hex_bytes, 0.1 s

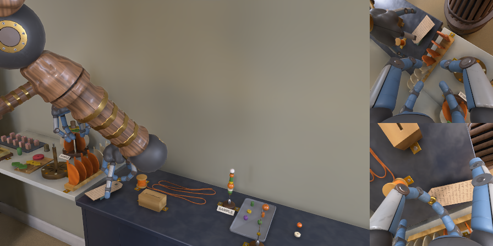R -263 698 1143, 0 100 -1, -98 0 19, 14, tips 0 -17 162, 125 0 173, 0 17 162, -123 0 173. L -475 542 1266, 38 91 -19, -62 10 -78, 69, tips 0 44 179, 45 0 179, 0 -45 179, -45 0 179. Base. Camera 746, 1 35 94, 100 -3 0

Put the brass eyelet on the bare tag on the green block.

7F983A82C800800800FF3800800800800800800800800800800800800800800800800800800A48800800800800800800800800800800800800800800800
